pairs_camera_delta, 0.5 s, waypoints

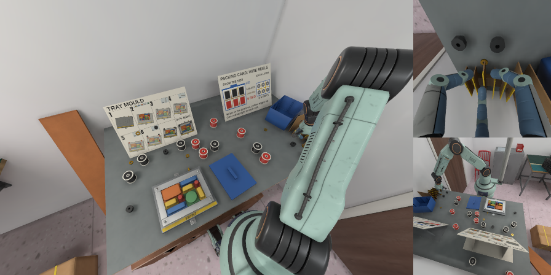R 566 4 774, 41 54 74, 11 -83 54, 37, tips 0 -26 146, 23 13 147, -23 13 147. Base. Head -25 52. Camera 1521, 0 -62 -79

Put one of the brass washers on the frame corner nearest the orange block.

position x=+28 y=+0 z=+13 rotation rx=+7.5 ry=+8.6 rz=+9.5 grip=-1 thumb thumb_x=+0 thumb_y=+0 thumb_z=+0 index index_x=+0 index_y=+0 index_z=+0 middle middle_x=+0 middle_y=+0 middle_z=+0 | head pan=+0.0 tilt=-0.1
